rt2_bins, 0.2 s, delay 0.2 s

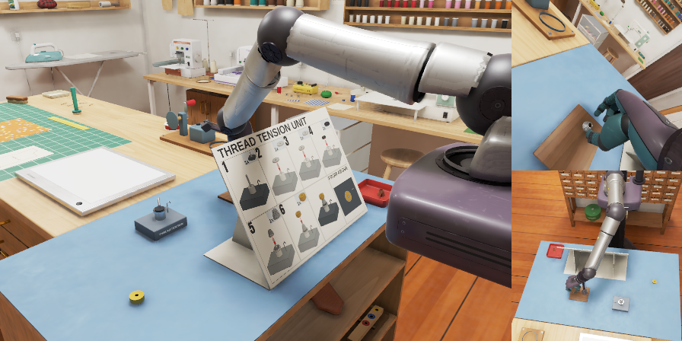R 685 -180 47, 0 0 -100, 18 -98 0, 18, tips 15 24 124, 15 70 125, 6 44 74, -10 40 66, -21 39 59. Base. Camera -51 661 546, 60 -70 -39, -76 -65 -1

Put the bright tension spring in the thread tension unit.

0 128 129 124 128 128 128 209 128 128 128 128 128 128 128 128 128 128 128 128 128 128 128 128 128 128
